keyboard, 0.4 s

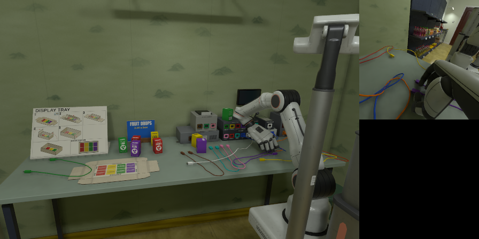R 572 556 1269, 39 91 15, 46 -5 -88, 10, tips 24 44 155, 25 89 157, 9 62 105, -14 57 93, -31 55 84. Base. Camera 1391, 0 27 96, 100 -1 0

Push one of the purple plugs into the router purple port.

> d1 f10 x1 thumb 1 1 1 index 0 -1 0
